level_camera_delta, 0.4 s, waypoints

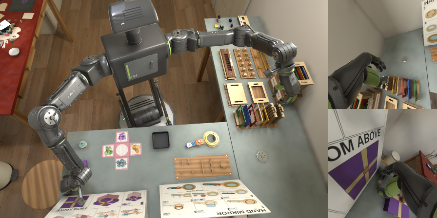R -441 1125 89, 0 100 1, -98 0 -22, 28, tips 15 25 124, 24 68 126, 6 68 125, -10 40 66, -21 39 59. L 517 803 442, 0 100 0, -63 0 78, 20, tips 15 -29 125, 24 -65 125, 6 -64 125, -10 -40 66, -22 -39 59. Base. Camera 1940, 1 90 43, 100 -1 0

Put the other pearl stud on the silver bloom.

R504499499500500500490t500505500i500494500m500495500r500500500l500500501 L500500500500500500499t500500500i501500500m500500500r500500500l500500500 B500500500
